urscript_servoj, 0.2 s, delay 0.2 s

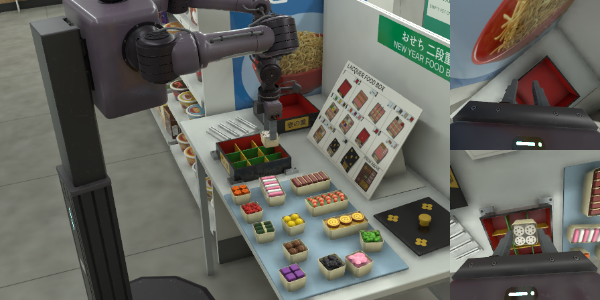R joints 91 11 -116 81 -65 5 -3, 489 -29 117, -1 0 -100, -26 -97 0, 51. L joints 86 23 -101 45 -69 -10 -33, 697 281 175, 27 19 -95, 57 -82 0, 30. Torso joints 785. Base. Camera -360 -1399 980, 39 78 -50, 88 -48 -6
servoj([1.5911, 0.1877, -2.0227, 1.4214, -1.1286, 0.0850, -0.0606]) # right
rq_move(136) # right
servoj([1.5036, 0.4017, -1.7573, 0.7877, -1.1968, -0.1796, -0.5726]) # left
rq_move(185) # left
set_torso([0.785])
set_base([0.000, 0.000, 0.0000])

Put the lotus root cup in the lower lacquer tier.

servoj([1.5674, 0.1070, -2.0405, 1.3199, -1.1035, 0.1059, -0.1495]) # right
rq_move(137) # right
servoj([1.5037, 0.4025, -1.7570, 0.7897, -1.1971, -0.1802, -0.5716]) # left
set_base([0.000, 0.000, 0.0002])
